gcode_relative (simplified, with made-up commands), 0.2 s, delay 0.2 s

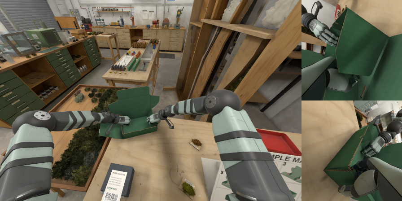R 559 -28 49, 33 -5 -94, -6 100 -7, 38, tips 15 16 106, 17 63 106, 3 71 105, -10 79 102. L 571 180 15, 36 0 -93, -15 99 -5, 0, tips 18 -39 101, 13 -47 105, 2 -40 104, -10 -40 100. Base. Head 0 43. Camera 133 0 665, 73 0 -68, 0 -100 0

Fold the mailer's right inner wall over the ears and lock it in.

T1 G91 G1 X9.1 Y5.4 Z-5.2 A-1.5 B-5.5 C1.3 S32.5
T1 M100 (ring) 0.0 -7.0 0.0
T2 G91 G1 X-0.6 Y-0.1 Z0.4
M100 (base) 0.0 0.0 -0.1
